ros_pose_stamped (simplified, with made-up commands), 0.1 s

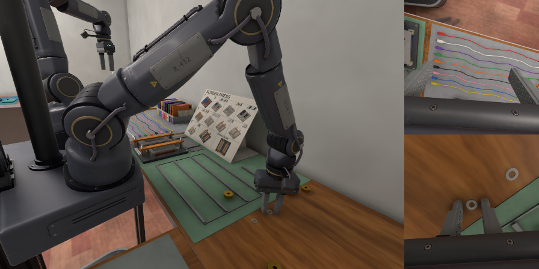R 415 -450 10, 0 0 -100, -69 73 0, 25. L 320 481 365, 0 0 -100, 0 100 0, 110. Base. Camera -60 -624 408, 66 66 -35, 72 -69 4
right_pose: {position: {x: 0.4151, y: -0.4497, z: 0.0100}, orientation: {x: 0.371, y: -0.929, z: 0.001, w: 0.001}}
right_gripper: {position: 0.0255}
left_pose: {position: {x: 0.3204, y: 0.4808, z: 0.3650}, orientation: {x: 0.000, y: -1.000, z: 0.000, w: 0.001}}
left_gripper: {position: 0.1100}
base: {forward: 0.0000, left: 0.0000, turn_left: 0.000}

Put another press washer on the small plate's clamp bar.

right_pose: {position: {x: 0.4145, y: -0.4496, z: 0.0085}, orientation: {x: 0.371, y: -0.929, z: 0.001, w: 0.002}}
right_gripper: {position: 0.0135}
left_pose: {position: {x: 0.3206, y: 0.4807, z: 0.3650}, orientation: {x: 0.000, y: -1.000, z: 0.000, w: 0.000}}
